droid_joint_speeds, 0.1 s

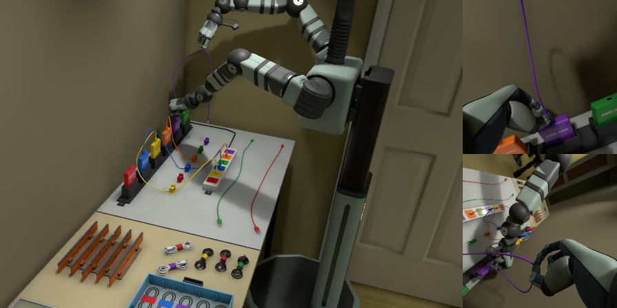R joints 136 21 38 70 6 -57 -100, 600 -103 411, 34 4 -94, -13 99 0, 0, tips 16 34 91, 18 44 92, 5 38 53, -9 36 47. L joints 104 -15 27 65 25 15 30, 673 -41 133, 27 -38 -89, -93 -33 -14, 0, tips 13 -31 104, 14 -45 106, 5 -38 54, -8 -36 48. Torso joints 769. Base. Camera -165 1643 945, 29 -84 -46, -93 -37 10

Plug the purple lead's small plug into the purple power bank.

[0.00, 0.00, 0.00, 0.00, 0.00, 0.00, 0.00, 1.00, 0.000, 0.000, 0.000, 0.000, 0.000, 0.000, 0.000, 0.000, 0.000, 0.000, 0.000, 0.000, -0.01, 0.02, -0.04, 0.01, -0.12, 0.01, -0.07, 1.00, 0.000, 0.000, 0.000, 0.000, 0.000, 0.000, 0.000, 0.000, 0.000, 0.000, 0.000, 0.000, 0.000, 0.000, 0.000, 0.00]
